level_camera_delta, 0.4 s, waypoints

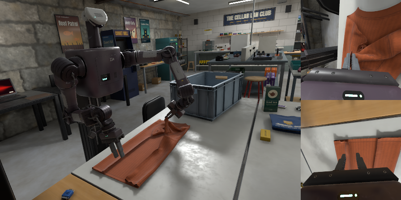R -183 475 715, 26 95 -17, -80 31 50, 32. L 78 479 1121, -59 71 38, 62 70 -35, 4. Base. Camera 589, -2 30 96, 100 8 0

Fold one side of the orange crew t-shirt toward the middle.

R500500500 L503518498500500500501 B500500500
